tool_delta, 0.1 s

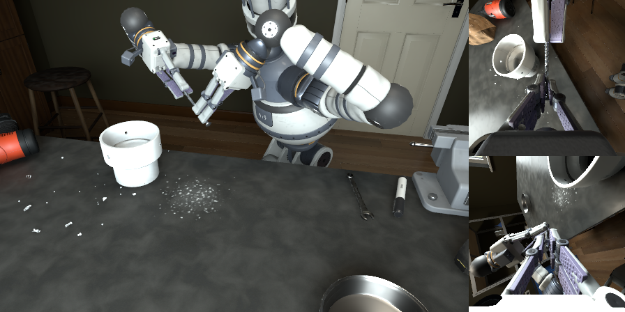R -124 285 741, 56 50 -66, -22 86 46, 9. L -68 320 682, -61 79 8, 56 36 75, 5. Camera 460, 0 54 84, 100 0 0

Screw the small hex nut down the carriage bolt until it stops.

R501500499500500564491 L500500500500500500495
